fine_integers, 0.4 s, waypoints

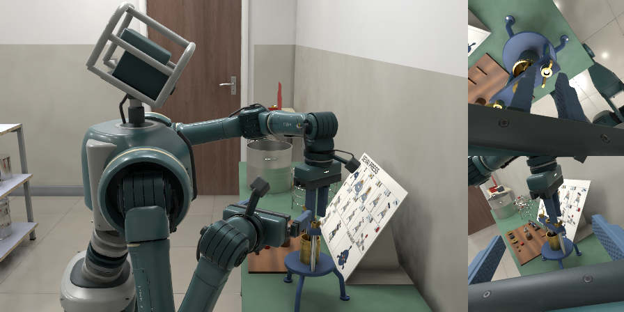R 301 -279 324, 60 79 -7, 80 -61 -3, 110. L 436 -120 248, 0 0 -100, -88 -48 0, 26. Base. Camera 88 -1098 655, 15 96 -26, 99 -15 0
30077,-27850,32400,-17407,-8306,-15980,11000,43570,-11996,24764,27028,-15978,-56,2600,0,0,0

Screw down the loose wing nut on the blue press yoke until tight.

30109,-27865,32321,-17408,-8305,-15979,11000,43539,-12194,22964,26486,-16864,-55,2600,12,-16,2
